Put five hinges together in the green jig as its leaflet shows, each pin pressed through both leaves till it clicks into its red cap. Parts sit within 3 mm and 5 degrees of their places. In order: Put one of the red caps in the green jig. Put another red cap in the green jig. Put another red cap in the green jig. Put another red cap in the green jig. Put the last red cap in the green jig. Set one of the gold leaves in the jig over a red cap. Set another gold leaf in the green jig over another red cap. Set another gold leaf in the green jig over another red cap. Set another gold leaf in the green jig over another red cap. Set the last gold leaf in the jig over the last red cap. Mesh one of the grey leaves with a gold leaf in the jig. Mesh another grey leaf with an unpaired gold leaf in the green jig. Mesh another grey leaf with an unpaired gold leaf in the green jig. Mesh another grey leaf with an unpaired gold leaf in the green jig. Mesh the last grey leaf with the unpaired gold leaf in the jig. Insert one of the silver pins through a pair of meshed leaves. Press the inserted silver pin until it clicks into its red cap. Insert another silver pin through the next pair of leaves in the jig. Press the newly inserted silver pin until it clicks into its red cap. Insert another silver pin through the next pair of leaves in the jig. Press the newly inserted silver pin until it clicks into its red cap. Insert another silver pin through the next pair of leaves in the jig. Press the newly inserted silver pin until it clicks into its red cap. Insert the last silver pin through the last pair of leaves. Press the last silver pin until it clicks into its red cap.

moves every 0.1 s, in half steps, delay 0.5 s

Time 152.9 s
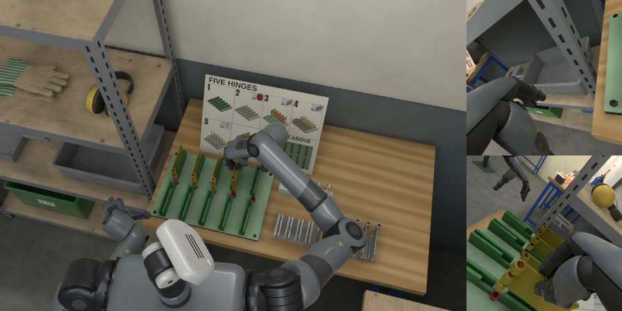C560 R491847439495600499403495523000t517540623i524554625m506553624r486542556e565807360 L399872405499600499546500411096t517513622i529394623m506393625r482393621e377836301

R502510501501498503500e503498499
R504522500
R505532498500498504500
R505538498500498504500
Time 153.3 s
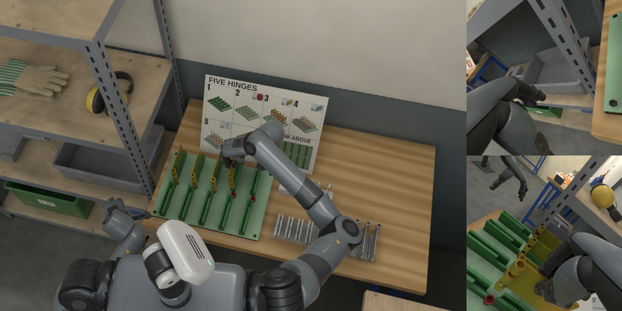C560 R489847440495600500403495524000t517540623i524554625m506553624r486542556e563807362 L399872405499600499546500411096t517513622i529394623m506393625r482393621e377836301

R503532499
R502524501
R501518503
R502518505
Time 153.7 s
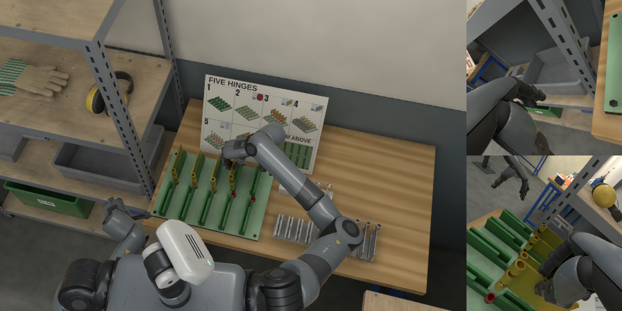C560 R490850440493600500403493522000t517540623i524554625m506553624r486542556e563807362 L399872405499600499546500411096t517513622i529394623m506393625r482393621e377836301

R502520505
R499520502
R501520498
R501516498
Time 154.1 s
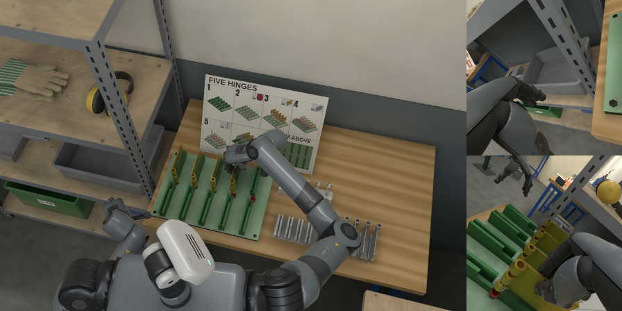C560 R491857440492600500403492522000t517540623i524554625m506553624r486542556e562810360 L399872405499600499546500411096t517513622i529394623m506393625r482393621e377836301

hold
hold
Rm500485491
R500500500
